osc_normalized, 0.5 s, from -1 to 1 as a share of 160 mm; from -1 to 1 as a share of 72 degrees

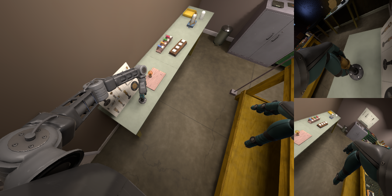R 421 -184 1467, 0 0 -100, 100 0 0, 96, tips 15 -12 123, 21 106 124, 4 106 125, -13 107 122. L 509 294 981, 0 -2 -100, 74 67 -2, 38, tips 15 -20 124, 25 -73 125, 6 -73 125, -10 -43 55. Base. Camera 210 35 1747, 35 24 -90, 57 -82 0

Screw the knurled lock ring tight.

[0.000, 0.000, 0.000, 0.000, 0.000, 0.000, -1.00, 0.000, 0.000, 0.000, 0.000, 0.000, 0.000, 0.000, 0.000, 0.000, 0.000, 0.000, 0.000, 0.003, 0.002, -0.004, 0.003, 0.002, 0.266, -0.07, -0.005, 0.182, 0.032, 0.014, -0.118, 0.016, -0.003, -0.097, 0.016, 0.000, 0.006, 0.019, 0.000, 0.000, 0.000]
